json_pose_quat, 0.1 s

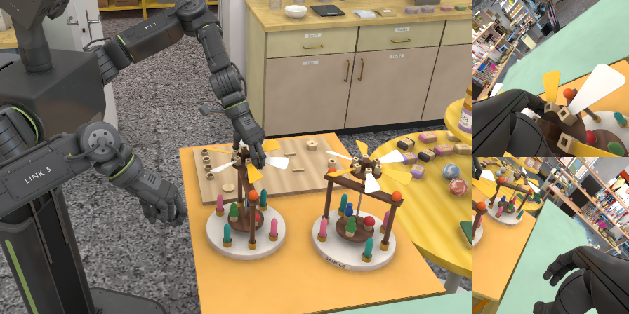R 454 -251 334, 0 0 -100, 99 17 0, 30, tips 12 18 104, 20 61 105, 6 60 105, -8 34 55, -18 33 50. L 529 105 252, -1 4 -100, -81 58 3, 76, tips 12 5 104, 20 -84 106, 5 -83 105, -8 -36 47, -18 -35 43. Base. Camera 758 -842 909, -22 80 -56, 97 26 -1
{"right": {"position": [0.454, -0.251, 0.334], "rotation": [0.000, 0.644, 0.765, -0.002], "gripper": 0.030, "thumb": [0.012, 0.018, 0.104], "index": [0.020, 0.061, 0.105], "middle": [0.006, 0.060, 0.105], "ring": [-0.008, 0.034, 0.055], "little": [-0.018, 0.033, 0.050]}, "left": {"position": [0.529, 0.105, 0.252], "rotation": [0.006, -0.456, 0.890, 0.020], "gripper": 0.076, "thumb": [0.012, 0.005, 0.104], "index": [0.020, -0.084, 0.106], "middle": [0.005, -0.083, 0.105], "ring": [-0.008, -0.036, 0.047], "little": [-0.018, -0.035, 0.043]}, "base": [0.000, 0.000, 0.000]}

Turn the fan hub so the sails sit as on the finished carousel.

{"right": {"index": [0.020, 0.060, 0.105], "ring": [-0.009, 0.034, 0.055], "little": [-0.017, 0.033, 0.050]}, "left": {"position": [0.530, 0.105, 0.258], "gripper": 0.078, "thumb": [0.012, 0.007, 0.104], "index": [0.020, -0.085, 0.106], "middle": [0.005, -0.085, 0.105], "ring": [-0.009, -0.036, 0.046]}}
